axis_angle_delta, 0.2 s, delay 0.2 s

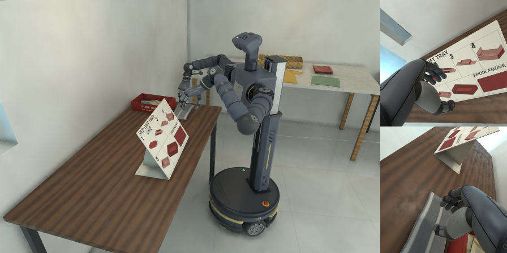R 358 -357 907, -2 -4 -100, 51 86 -4, 41, tips 15 19 124, 21 75 125, 4 75 125, -13 75 122, -28 77 110. L 460 171 1096, 13 -3 -99, -97 22 -14, 52, tips 15 -13 124, 21 -80 125, 4 -80 125, -13 -80 122, -28 -82 110. Base. Camera 753 1400 1703, -20 -84 -50, -97 24 -1

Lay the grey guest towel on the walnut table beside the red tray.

right position: -2.3 -3.3 0.2; rotation: 0.92 -0.39 -0.01 2.3; gripper: 4.1; thumb: 0.0 0.0 0.0; index: 0.0 0.0 0.0; middle: 0.0 0.0 0.0; ring: 0.0 0.0 0.0; little: 0.0 0.0 0.0
left gripper: 5.2; thumb: 0.0 0.0 0.0; index: 0.0 0.1 0.0; middle: 0.0 0.0 0.0; ring: 0.0 0.1 0.0; little: 0.0 0.1 0.0
base: 0.0 0.0 0.0
